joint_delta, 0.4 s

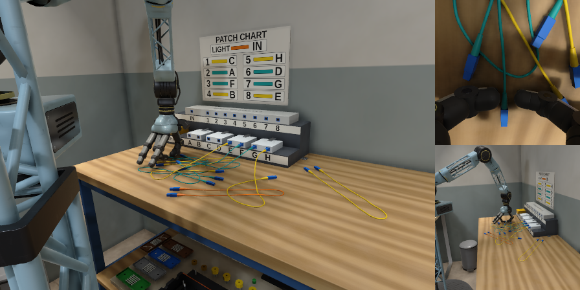R joints 39 57 20 96 -28 35 -140, 679 -282 5, -4 4 -100, -72 69 6, 16, tips 0 -21 158, 30 125 157, 0 18 160, -30 124 157. Torso joints 595. Base. Camera -366 -271 347, 94 -19 -28, -21 -98 -4

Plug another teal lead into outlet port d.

R500502500497500501499488t500506500i500501500m500493500r500500501 B500500500
